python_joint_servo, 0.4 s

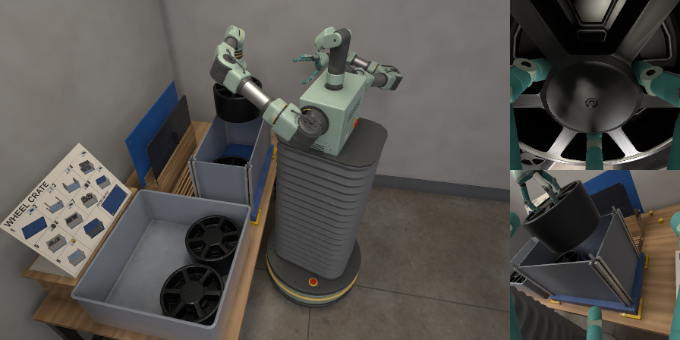R joints 122 124 -112 120 -50 61 -112, 333 -413 1124, 70 70 -13, 27 -43 -86, 142, tips 0 -82 146, 71 41 146, -71 41 146. L joints 115 1 -99 73 -98 108 -66, 497 -66 1131, 0 0 -100, -19 -98 0, 80, tips 0 46 146, 43 -25 147, -42 -25 147. Torso joints 381. Base. Camera -289 1094 1892, 38 -63 -68, -86 -50 -3
right.servo_j([2.138, 2.163, -1.951, 2.087, -0.875, 1.057, -1.962])
right.gripper.move(0.142)
right.move_thumb(0.000, -0.082, 0.146)
right.move_index(0.071, 0.041, 0.146)
right.move_middle(-0.071, 0.041, 0.146)
left.servo_j([2.015, 0.009, -1.733, 1.270, -1.707, 1.891, -1.149])
left.gripper.move(0.080)
left.move_thumb(0.000, 0.046, 0.146)
left.move_index(0.043, -0.025, 0.147)
left.move_middle(-0.042, -0.025, 0.147)
torso.move(0.381)
base.move(0.000, 0.000, 0.000)

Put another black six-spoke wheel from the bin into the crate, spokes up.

right.servo_j([2.138, 2.165, -1.950, 2.088, -0.875, 1.058, -1.963])
right.move_thumb(0.000, -0.083, 0.147)
right.move_index(0.071, 0.041, 0.147)
left.servo_j([1.976, 0.014, -1.743, 1.317, -1.728, 1.849, -1.112])
left.gripper.move(0.066)
left.move_thumb(0.000, 0.015, 0.137)
left.move_index(-0.001, -0.004, 0.129)
left.move_middle(0.003, -0.005, 0.129)
